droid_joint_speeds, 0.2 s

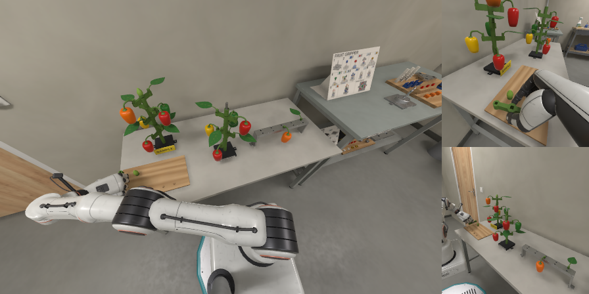R joints -79 72 43 -78 109 133, 396 648 62, 50 16 -85, 35 -94 3, 11, tips 21 41 176, 22 85 178, 10 63 90, -14 59 80, -31 59 72. Torso joints 463. Base. Camera 14 153 801, 60 -6 -80, -9 -100 0

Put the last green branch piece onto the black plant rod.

[0.00, -0.03, 0.04, 0.01, -0.01, 0.01, 1.00, 0.005, 0.006, -0.001, 0.000, 0.000, 0.000, 0.000, 0.000, 0.000, 0.002, 0.006, 0.000, 0.000, 0.000, 0.000, 0.000, 0.000, 0.000, 0.00]
